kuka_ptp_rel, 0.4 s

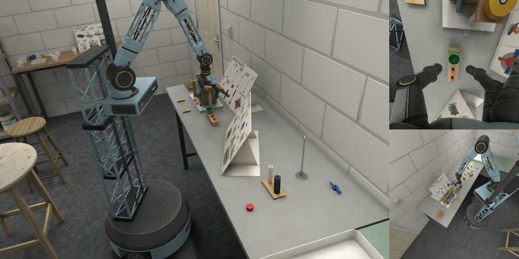R joints -41 33 -6 127 10 21 -2, 473 297 137, 0 0 -100, 88 48 0, 55, tips 0 -40 175, 30 125 157, 0 38 178, -30 125 157. Torso joints 644. Base. Camera 855 -1483 1034, -23 82 -52, 97 21 -11

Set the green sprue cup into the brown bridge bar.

PTP_REL {A1 0.72, A2 2.29, A3 0.58, A4 -0.23, A5 0.75, A6 -1.89, A7 0.20}
GRIP(55.5)
